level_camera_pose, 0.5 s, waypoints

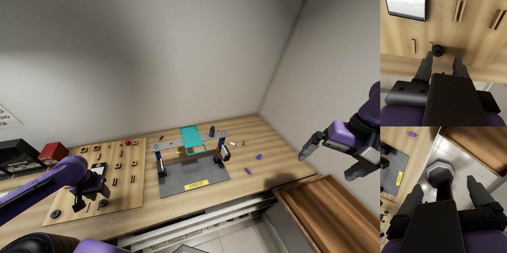R 363 327 197, 0 100 0, 84 0 -55, 94. L -374 603 218, 0 100 0, 98 0 18, 44. Base. Camera 684, 0 69 73, 100 0 0
R591582299500600500584500445094 L407651305500600500598500518044 B500500500

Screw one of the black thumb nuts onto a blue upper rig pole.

R591582299500600500584500446094 L403654302500600500598500518044
